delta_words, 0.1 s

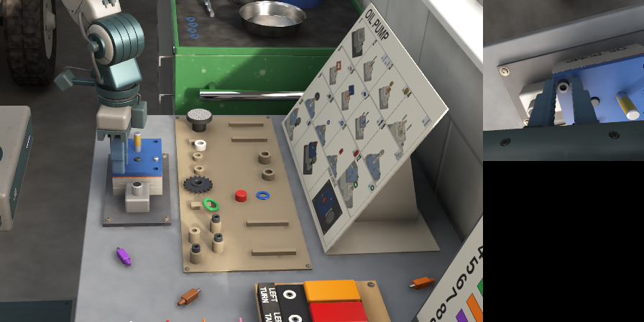R -168 701 1091, 0 100 0, 5 0 100, 17. Base. Camera 766, 3 53 85, 100 -5 0

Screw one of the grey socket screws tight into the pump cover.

R near 1 ccw 19 open 10 B500500500
